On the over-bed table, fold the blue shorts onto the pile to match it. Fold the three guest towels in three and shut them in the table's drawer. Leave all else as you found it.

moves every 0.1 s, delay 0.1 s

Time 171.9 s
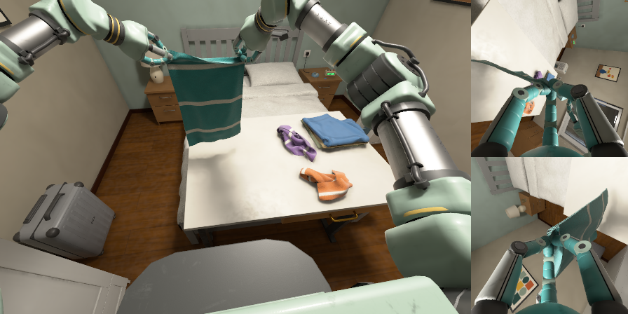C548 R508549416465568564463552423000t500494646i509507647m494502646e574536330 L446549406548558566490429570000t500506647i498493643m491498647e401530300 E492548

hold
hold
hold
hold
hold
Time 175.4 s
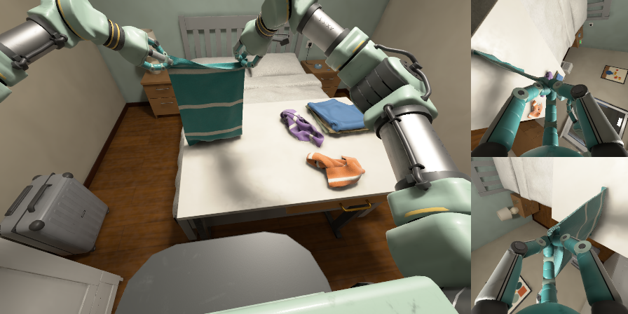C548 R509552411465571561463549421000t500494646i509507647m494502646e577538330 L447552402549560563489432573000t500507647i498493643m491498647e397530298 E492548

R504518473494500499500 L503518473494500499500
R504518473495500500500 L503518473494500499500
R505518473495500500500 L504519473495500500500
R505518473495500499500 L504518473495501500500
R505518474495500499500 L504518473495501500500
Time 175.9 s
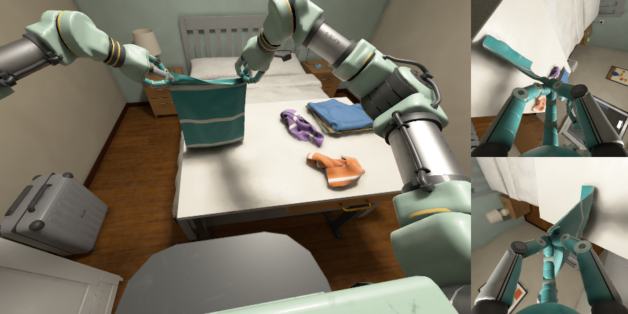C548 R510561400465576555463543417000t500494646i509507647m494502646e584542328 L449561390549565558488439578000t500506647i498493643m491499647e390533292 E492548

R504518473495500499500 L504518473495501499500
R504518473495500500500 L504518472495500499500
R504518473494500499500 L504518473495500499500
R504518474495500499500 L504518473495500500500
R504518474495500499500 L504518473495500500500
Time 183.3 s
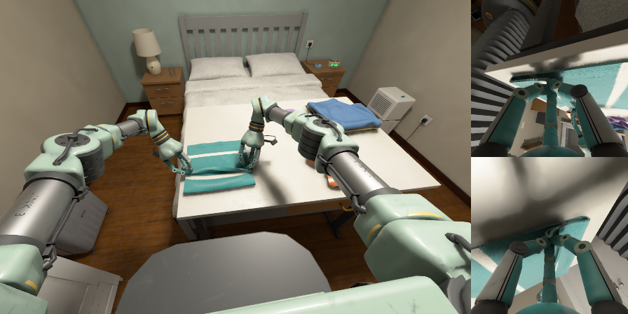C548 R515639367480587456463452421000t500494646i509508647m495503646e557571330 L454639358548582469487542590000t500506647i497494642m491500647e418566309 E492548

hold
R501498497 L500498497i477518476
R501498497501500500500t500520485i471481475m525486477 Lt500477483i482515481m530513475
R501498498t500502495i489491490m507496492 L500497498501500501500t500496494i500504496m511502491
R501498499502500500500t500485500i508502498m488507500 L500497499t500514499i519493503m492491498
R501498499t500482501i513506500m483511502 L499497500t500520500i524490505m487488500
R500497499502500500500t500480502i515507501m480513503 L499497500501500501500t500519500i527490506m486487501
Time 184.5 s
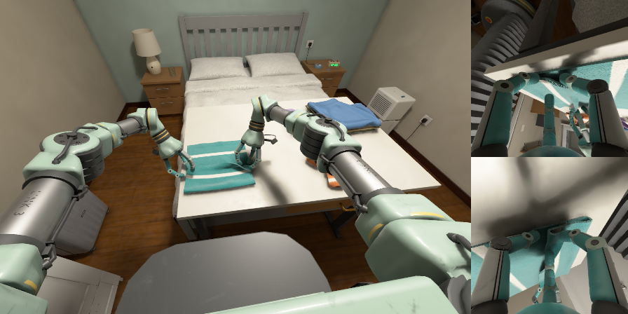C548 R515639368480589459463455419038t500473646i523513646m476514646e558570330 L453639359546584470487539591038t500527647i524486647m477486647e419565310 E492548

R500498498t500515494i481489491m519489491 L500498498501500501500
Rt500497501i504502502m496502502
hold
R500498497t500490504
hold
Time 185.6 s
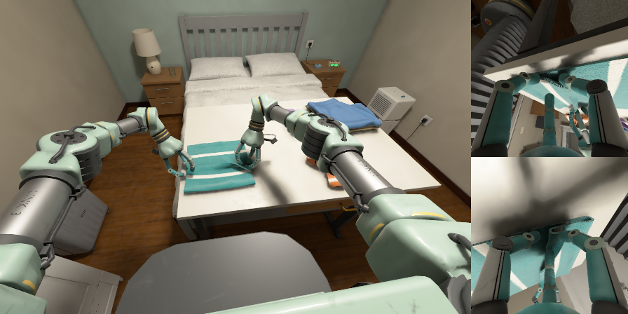C548 R515638369480590460463456418035t500474647i522513646m478513646e559570330 L453638359545585472486538591036t500526647i523487647m477487647e418564309 E492548

R500498496
hold
hold
hold
R500498503502500501500 L499498502502500501500
R500498508505500501500 L499498508505500502500
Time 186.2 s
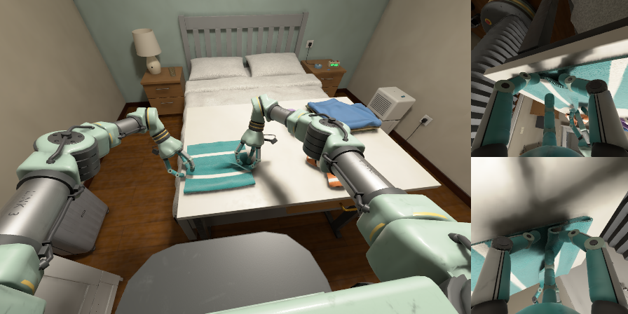C548 R515638368480590460463456418035t500474647i522513646m478513646e560570330 L453638359545585472486538592036t500526647i523487647m477487647e417564309 E492548

R499497515509500502500 L498497515509501503500
R498497518511500502500 L498497519511501503500
R497496518512500503500 L499496518511498504500
R496496515512500503500 L500495514510495505500
R495494511511500503500 L501492510507489505500
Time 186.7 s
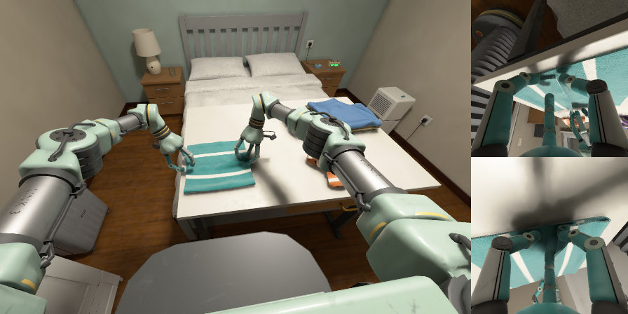C548 R514638376477594473464466413035t500474647i522513646m478513646e560569330 L452638367541590483484525596036t500526647i523487647m477487647e418563310 E492548

R495491508510501503500 L502489508504484505500
R495486507509501503500 L503486507502480505500
R495483505509501504500 L503484506501479505500
R495480504509500504500 L503480505500480505500
R495479501509500504500 L503479503500480505500
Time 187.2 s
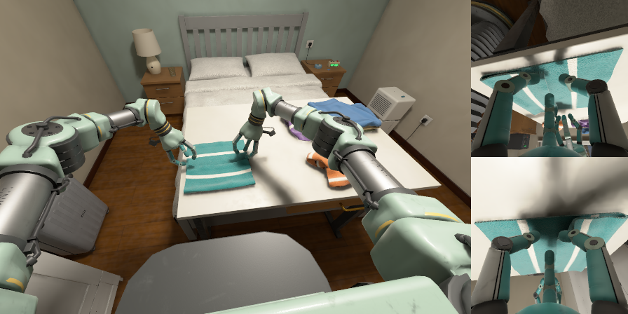C548 R511633381473595487465478409035t500474647i522513646m478513646e566569330 L453634372536593497459518589036t500526647i523487647m477487647e412558308 E492548

R496480500507500503500 L503479502500483504500
R497483498505500502500 L503484500501487503500
R498489498503500501500 L502490499500492502500
hold
hold
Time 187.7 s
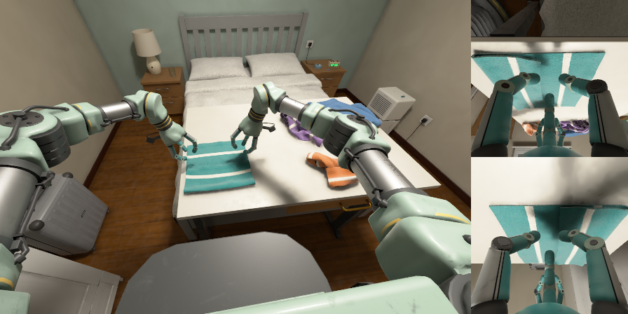C548 R510627382469595495466484407035t500474647i522513646m478513646e573567330 L453627373531595505440515579036t500526647i523487647m477487647e409551307 E492548

hold
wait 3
R500499499 L500498499
hold
hold
hold
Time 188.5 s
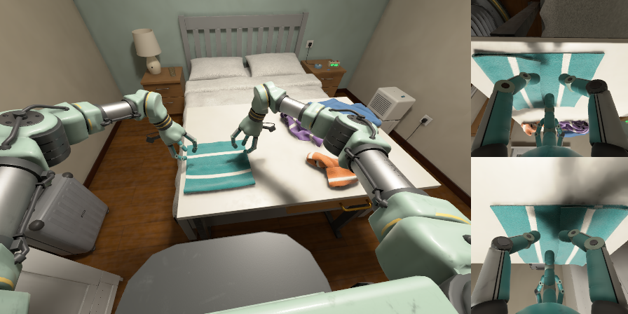C548 R510627382469595495466484407035t500474647i522513646m478513646e573567329 L453627374531595504440516579036t500526647i523487647m477487647e410551307 E492548

hold
B506500500
B517500500
L500500500 B529500499
B537500499
B540500499
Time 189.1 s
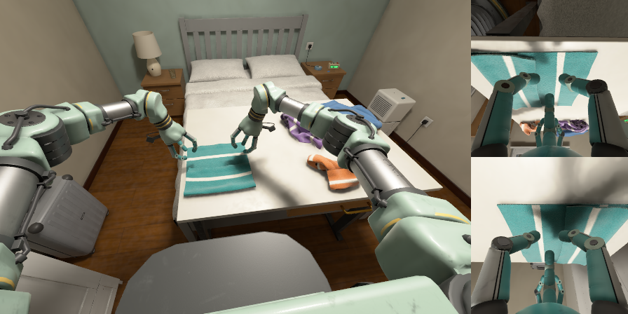C548 R509626383469595496466485407035t500474647i522513646m478513646e572567332 L453626375530595505440515579036t500526647i523487647m477487647e410551310 E492548

B537500500
B529500500
B518500500
hold
hold
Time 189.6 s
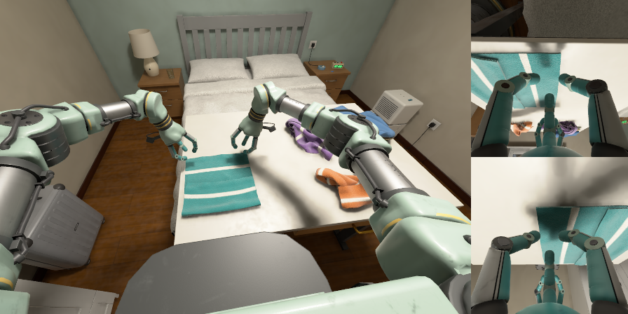C549 R510628381469595495466484407035t500474647i522513646m478513646e574567327 L454627372531595504440516578036t500526647i523487647m477487647e409550305 E492548

hold
hold
hold
hold
hold
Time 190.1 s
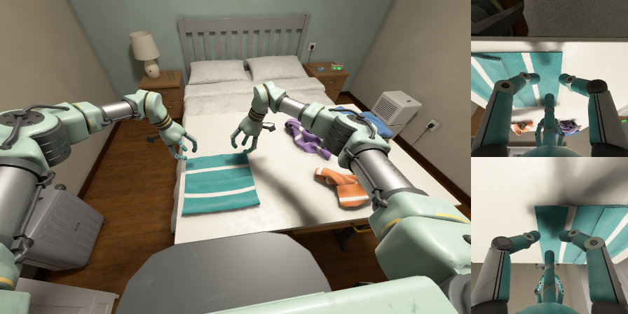C548 R510627382469595495466485407035t500474647i522513646m478513646e572567330 L453627374531595505440515579036t500526647i523487647m477487647e410551308 E492548

hold
hold
hold
hold
hold
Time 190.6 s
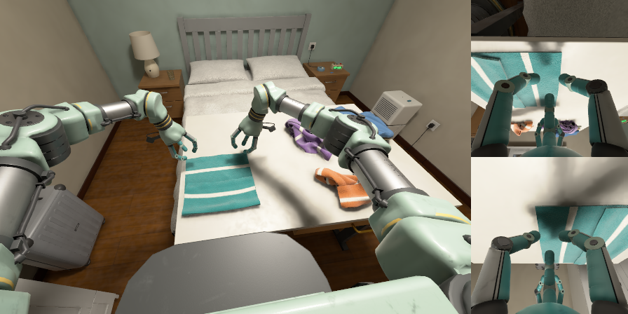C548 R510627382469595496466485407035t500474647i522513646m478513646e573567330 L453627374531595505440515579036t500526647i523487647m477487647e409551308 E492548

R500502499 L501502498
R501505499 L501505498
R501509499 L502509497
R502513499 L502512497
R501515499 L502515497
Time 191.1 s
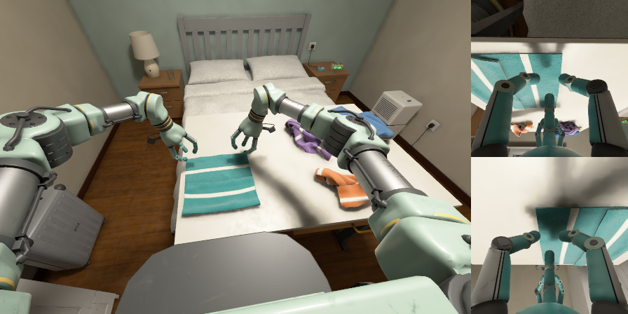C548 R510629382469595495466484407035t500474647i522513646m478513646e572568329 L454629373531595504440516579036t500526647i523487647m477487647e410552308 E492548

R501516499 L501516498
R500515499 L501516498
R501516499 L501515498
R500516498 L501516498
R500515498 L500515498
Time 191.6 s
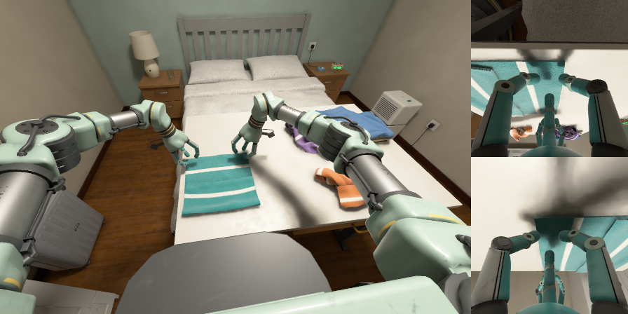C548 R510636382469595495466484407035t500474647i522513646m478513646e571572329 L454636373531595504440516579036t500526647i523487647m477487647e411557308 E492548

R500512498 L500513498
R501509499 L501509498
R501505499 L501505498
hold
hold
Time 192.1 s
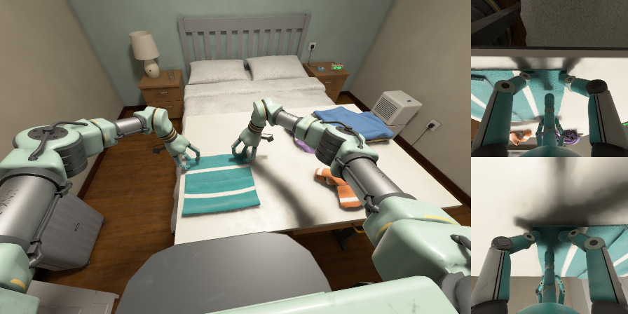C548 R510641383469595496466485407035t500475646i522513646m478513646e569575328 L454641373531595505440515578035t500525647i522487647m477487647e413560308 E492548

Ri501500501 Lt500501500
R500502498t500499501
Rt500498501i502500501 Li501501500
Rt500503501i498498501m503498500 Lt500497500i497503500m504502500
R501502497t500504500i497497500m504498500 L500502497
Rt500505500 L500502496t500496501m504503500
R502503496t500505500i497497500m504497500 L499502495t500497501i497503501m505503500
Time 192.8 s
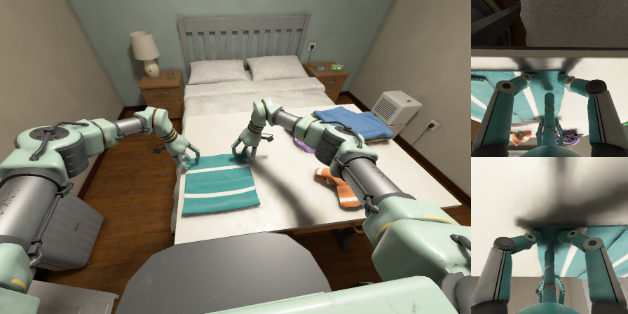C548 R510641383469595496466485407030t500478647i520512646m480512647e569575329 L454641374530595505440515579030t500523646i519488646m480488647e413560309 E492548

R503502495t500504500i497497500m504497500 L499502495t500497501i497503501
R503502495t500504500m504497500 L499502495t500496500i497503500m505502500
R503502495t500504501i498498501m504498500 L499502495t500496500i496503500m505503500
R502502496i498498501m505498500 L499502495t500496500i496503500m505503500
R503502496t500504500i498498501m505498500 L499502495t500496501m505503500
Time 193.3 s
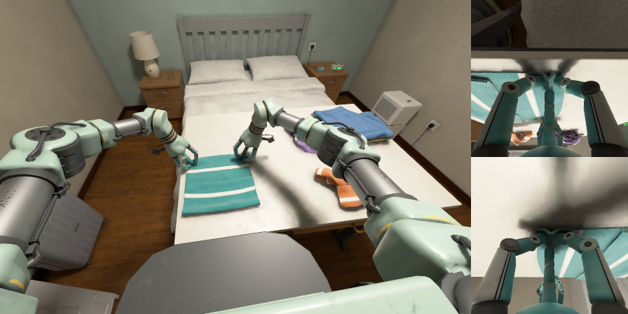C548 R511642382469595496466485407017t500485646i514509646m485508647e571575328 L454642372531595505440515579017t500516646i514491646m486492647e411560308 E492548

R503502496t500505500i498497501m505497500 L498502495t500497501i497503501m505503500
R503502495t500505500i497497501m505497500 L498502495t500496501i497503501m505503500
R503502495t500504500m506497499 L498502494t500496500i497503500m506503499
Rt500506500i497497500m507496499 Lt500495500i496504500m507504499
R502503496t500501500i496496500m507496499 L499503495t500499500i495504500m507504499
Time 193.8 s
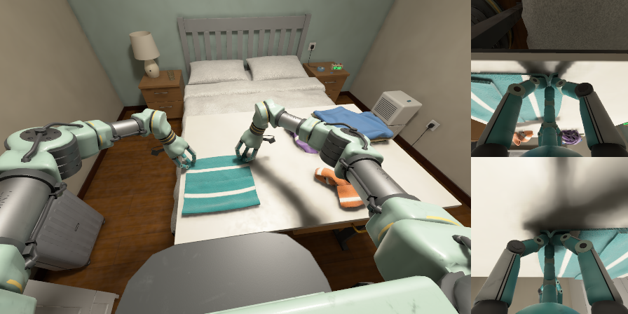C548 R512642381469595496466485407007t500490647i510507647m489506648e573575328 L453642371531595505440515579005t500511647i509493647m491495648e410560307 E492548

Rt500501499i500498500m507496499 Li499502499m507504498
Rm508495498 Lt500492496i492506495m510506494
Rt500509496i492494495m511494494 Lt500481490i479513485m523512483
Rt500520490i479487486m523488483 Lt500472482i468520473m533518470
R502503498t500529482i469480474m532482470 Lt500470479i466521468m535520465
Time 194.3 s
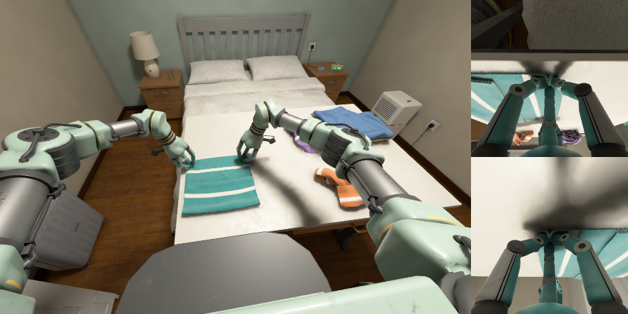C548 R512642381469595496466485407004t500490647i510507647m494503649e573576328 L453642371531595505440515579002t500510647i508494647m494497648e409560307 E492548

Rt500530479i467478470m534481466
Lt500471480m534520466
Rt500526481i474479474m532482468
hold
Ri475479474
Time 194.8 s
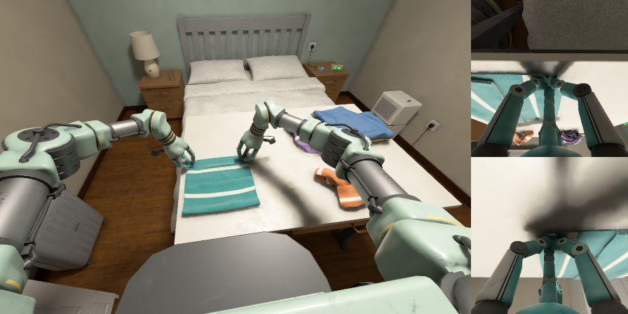C548 R512642380469595496466484407000t500495646i501507644m495502647e573576327 L453642371531595505440515579000t500509647i507494647m495497647e409560307 E492548

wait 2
R501497496 L499498495500500501500
R502493494502500500500 L500494493501500501500
R502487491503500500500 L500488490503500501500
R502481489504500500500 L501482488504500500500
R502478486505500501500 L502478486505500500500
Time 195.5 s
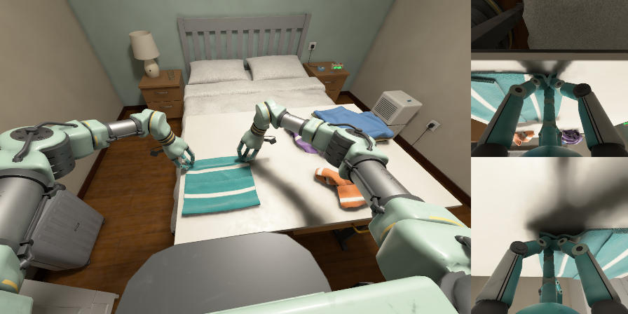C548 R512641379469595497466486407000t500495646i501507644m494502647e576575326 L453641369530595506440514579000t500508647i507493647m496497647e407558305 E492548

R502478484505500501500 L502478484505500501500i472521472m531517470
R502480483506500501500 L503480483506500501500i472522472m532517469
R502481482505500501500 L504481482506500501500
R503482481506500501500 L503482480506500501500m533518468
R503483479506499501500 L503482479505500501500
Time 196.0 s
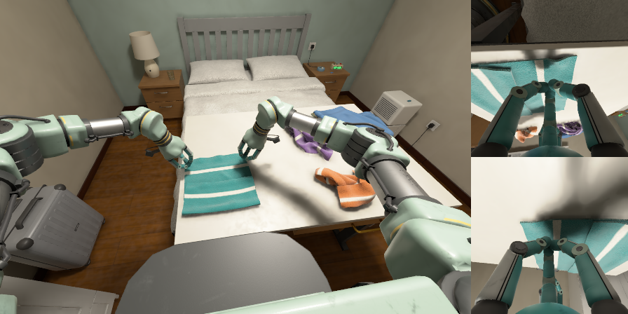C548 R513632373468595505466493406000t500495646i501507644m494502647e586573325 L454632363529595514440507580000t500506646i502492645m496499647e398551301 E492548

R503484478506499501500t500521486i481482481m529485475 L503484478505500501500
R503485477505500501500t500515490i488486488m522490483 L503485477506500500500t500476483i475521475m531516471
R503488477505500501500t500508495i496490495m514495491 L503488477506500500500t500482488i482517483m525512480
R503491477505500501500t500501498i505495500m505500497 L503491477506500501500t500489493i490513490m517507488
R504495477506500501500t500501498i505495500m504501497 L503495477505500501500t500495496i498509496m509502494
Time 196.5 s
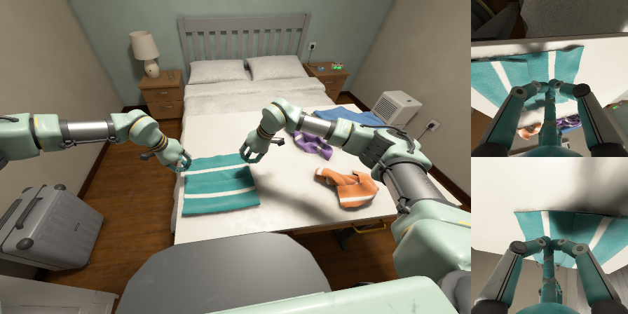C548 R514626364467593513466501406000t500493646i502508644m494502647e595572321 L455626354528593523440499580000t500507646i502492645m495499647e391545296 E492548

R503498477505500501500 L504498477505500501500t500499498i503505499m504499498
R503501476505500501500m504499498 L504501476505500500500t500499498m503498498e491500492
R503503476504500500500 L504503475505500501500i500504498
R504505475504500500500t500500501i502500502m500500501 L503505475504500501500
R504506475504500500500 L503506475504500501500t500503501i503499501m499498501
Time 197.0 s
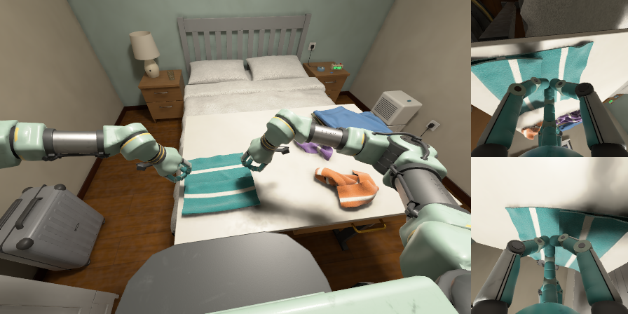C548 R516625355465592521466508406000t500492645i508504645m494504647e602573317 L457625345527591530440492579000t500509645i508496646m495497646e387544292 E492548

R504507475505500501500i501500501 L504507476504500500500t500501501i502499501
R503508476505499501500t500502500i498499500 L504508476504500500500t500501501
R503509477504500501500i497499500 L504508477504500501500t500499500i499500500m501500500
R503509478503500500500i497499500 L503509477503500501500t500498500m501501500
R503510479502500500500i496498499m501499499 L503510479503500501500i498501500e498511498
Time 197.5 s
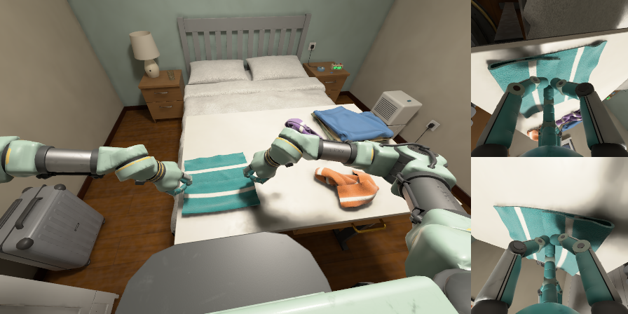C548 R518628345465590527466514407001t500492647i509504647m494505648e607577313 L458628335526590536440486579003t500511646i510495646m494495647e384548289 E492548

R503511480502500500500t500501498i497498497m504497497 L503512479502500500500t500498500i502499500m499501499e499513498
R503513480502500500500t500503498i496498497m505496497 L503513480502500500500t500497500m500501499e499514498
R502513481502500501500 L503513480502500500500t500497500i501498500e499514498
R502512483 L502512484t500496500i501499500m499500500
R502509488501500500500i496498498 L502509487t500496497i493503496m507505495
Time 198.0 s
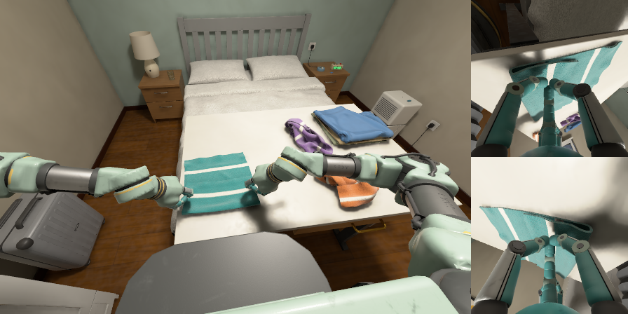C548 R519634336464589530466517408000t500492646i508503646m494504647e609581309 L460634327525589539440483578002t500508646i511494646m494495647e382554288 E492548

R501505492501500500500 L501506493501500500500t500498498i496502498m505504497
Lt500498499i496502499m505505498
hold
Lt500498499m504504498
Lt500497500i497501501m501502500
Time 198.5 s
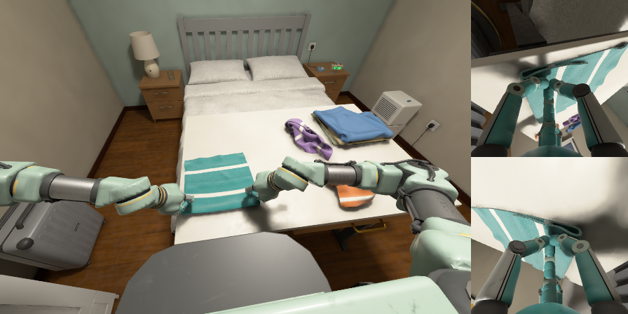C548 R519637333464588531466518408000t500492646i508503646m494504647e610584307 L460637324525588540440482578000t500507646i509496646m495496647e382557287 E492548

hold
Lt500497500i496501501
R500499500 Lt500498499i498501499m502502498
L500499500t500494497i494503497m507506496
hold
R500499500
Lt500495497m506505496
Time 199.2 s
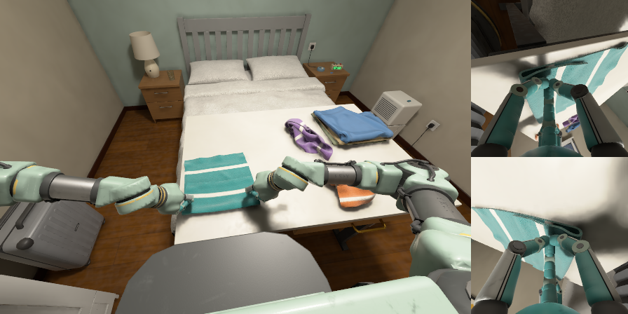C548 R519637334464588531466518408000t500492646i508503646m494504647e610584308 L460637324525588540440482578000t500507647i508496647m495495648e382557287 E492548

hold
Lm506504496
R500496501499500500500t500500499i499499499m502498498 L500496501499500500500t500499499i497501498m503502498
R499492504498500499500t500488501i509505501m490505501 L499491504498500500500t500512501i508495500m491496500
R497485510496500499500t500479501i520512501m478512501 L498485511495500500500t500525500i519489500m478488500
R496481515493500499500t500474500i522514500m475514500 L497481516493500500500t500527500i522487500m475486500
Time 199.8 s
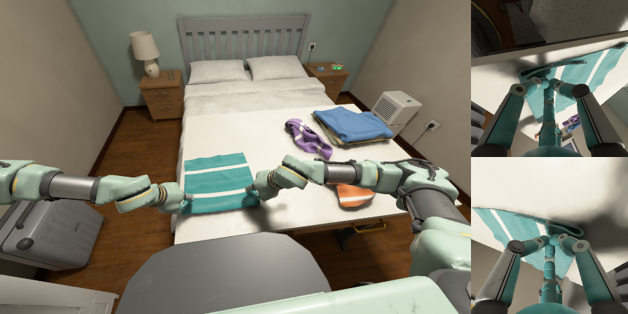C548 R519636335464589530466517408003t500490646i509504646m493504647e610583308 L460636325525588539440483578002t500509647i508495647m494495647e382556287 E492548

R494480520492500499500 L496481522492500499500t500519499i517490500
R493486523492500499500e491491512 L496487524492500499500e508479508
R493493524493500499500t500497500e484490515 L496493525492500499500m496498499e510484511
R492497525493500499500i501501501m499500500e483493514 L497497525493501499500i502499500m499500499
R492499526493500499500 L497498526494500499500
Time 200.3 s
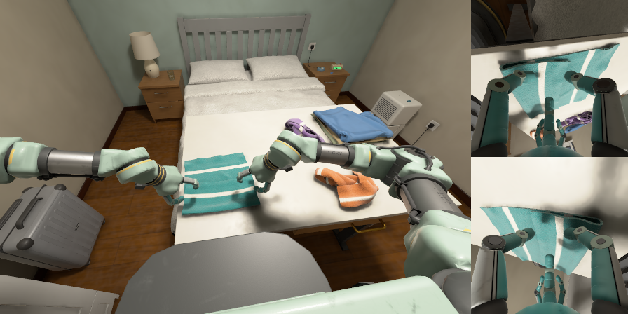C548 R517631343465592520466508406056t500464646i531517646m469518647e605578314 L458631333526592529440492579055t500536647i530483647m469481647e385547290 E492548

R492498527494500499500 L497498526494500499500
R492498527494500499500 L497498527494500499500t500499500
R492498527494500499500 L497499528494500499500
R491499528494500499500 L497499529494500499500
R491499530494500499500 L497500529494500499500
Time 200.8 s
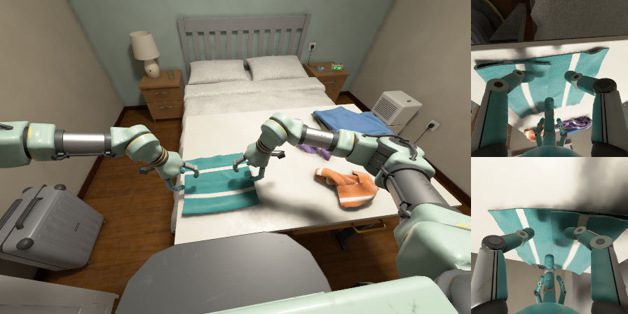C548 R513630355467594510466498406056t500464646i531518647m469518647e597575319 L457630345528594519440501580055t500536647i531482647m469482646e390545295 E492548

R490500531495500499500 L498499530494500499500
R490500532495500499500 L498500530494500499500
R489500533495500499500 L498500531494500500500
R489499533494500499500 L498500532494500500500
R490499531495500499500 L498500530495500499500
